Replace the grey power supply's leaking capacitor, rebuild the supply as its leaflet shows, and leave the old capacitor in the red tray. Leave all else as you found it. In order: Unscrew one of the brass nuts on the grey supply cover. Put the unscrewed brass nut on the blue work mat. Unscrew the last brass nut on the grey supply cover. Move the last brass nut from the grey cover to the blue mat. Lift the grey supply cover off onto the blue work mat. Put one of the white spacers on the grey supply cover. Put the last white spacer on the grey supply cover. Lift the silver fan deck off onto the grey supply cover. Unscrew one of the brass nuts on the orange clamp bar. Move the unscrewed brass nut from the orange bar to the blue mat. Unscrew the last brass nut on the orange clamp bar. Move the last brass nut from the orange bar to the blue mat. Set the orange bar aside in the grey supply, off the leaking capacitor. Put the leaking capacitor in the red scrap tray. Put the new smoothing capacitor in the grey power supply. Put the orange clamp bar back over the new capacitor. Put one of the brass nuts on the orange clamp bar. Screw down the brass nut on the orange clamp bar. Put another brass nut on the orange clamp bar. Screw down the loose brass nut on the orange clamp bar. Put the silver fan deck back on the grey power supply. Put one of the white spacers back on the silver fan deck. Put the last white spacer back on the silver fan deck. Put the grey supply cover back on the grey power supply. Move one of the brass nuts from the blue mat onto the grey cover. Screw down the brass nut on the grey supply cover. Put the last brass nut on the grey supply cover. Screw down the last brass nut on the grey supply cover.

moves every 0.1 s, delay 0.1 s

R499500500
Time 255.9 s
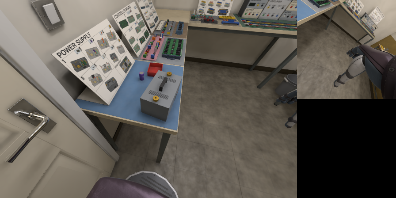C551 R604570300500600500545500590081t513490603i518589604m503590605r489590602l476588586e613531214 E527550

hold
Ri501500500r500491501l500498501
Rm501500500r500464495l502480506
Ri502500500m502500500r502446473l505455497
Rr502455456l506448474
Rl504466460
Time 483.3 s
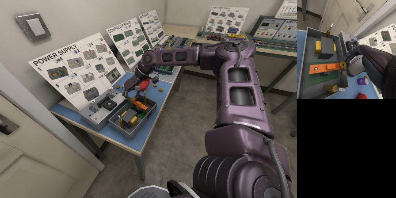C546 R480595348501600500401501490024t513521605i521558605m506558605r491536548l482535544e560534326 E469546

R499500499500538501500r500498506l500499503
R499500499500536500500r500500503l500500502e497472492
R499499498499535500500r500500503l500500502e498482495
R499499498499535500500r500500502e501501500
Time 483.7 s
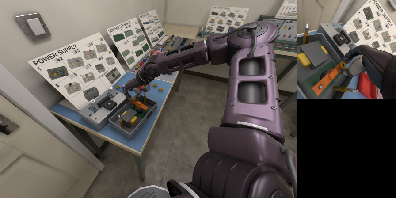C546 R481595348501600500408501538024t513521605i520558605m505558605r491535552l482533547e560524323 E469546

R499499500500535500500r500500502e504514504
R499500501501542500500l500500501e500524509
R499499501501554500500r500500501l501500501e484523514
R499499500501562500500l501500501e465504514
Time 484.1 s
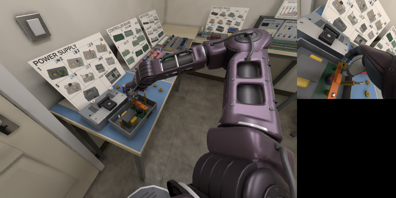C546 R481595348501600499443501582024t513521605i520558605m505558605r491535554l482533548e559532326 E469546

R498499499501564500500l501500501e443476508
R498501498500564500500r500499501l500500502e429456498
R499501499500565499500e421451488
R501502500501565499500l500500501e419456479
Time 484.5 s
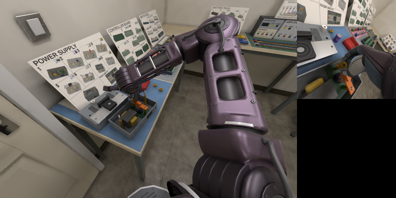C546 R480596348499600499516501599024t513521605i520558605m505558605r492534555l482533550e542523327 E469546

R501503500501565499500e426473478
R500503500501550499500e448490484
R499501500500526500500
R500500500500508500500
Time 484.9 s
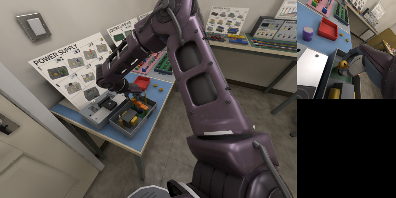C546 R481597348500600500580500560024t513521605i520558605m506558605r492533556l482533550e514512320 E469546

hold
hold
R499499498500499500500t500506500i499495500m500495500
hold
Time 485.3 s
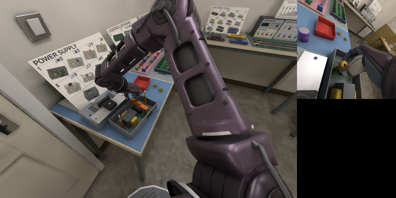C546 R481597348500600500581500559023t513522605i520557605m506557605r492533556l482533550e513512320 E469546

R500499499500498500500m500495500
Rt500503499i500499500m500499500
Rt501509497i500497499m500497498r500501498l500500499
R499499499500497500500t501515495i499495498m499495497r500500497l501500498
